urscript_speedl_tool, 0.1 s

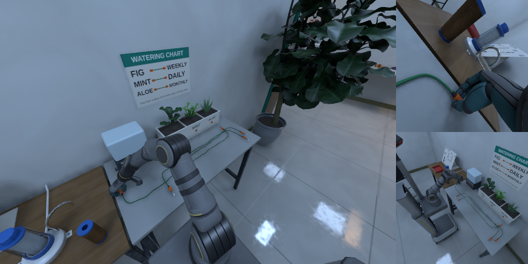R -400 675 331, -13 98 14, -80 -2 -60, 12, tips 13 25 104, 17 51 105, 4 50 106. Base. Camera 689, 0 63 77, 100 0 0

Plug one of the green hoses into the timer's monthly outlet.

speedl(in_tool([-0.007, -0.006, -0.031, 0.00, 0.00, 0.00]), a=5)
rq_move(216)
set_thumb([0.000, 0.020, -0.004])
set_index([0.000, 0.000, 0.000])
set_middle([0.000, -0.023, -0.002])
set_base([0.000, 0.000, 0.00])
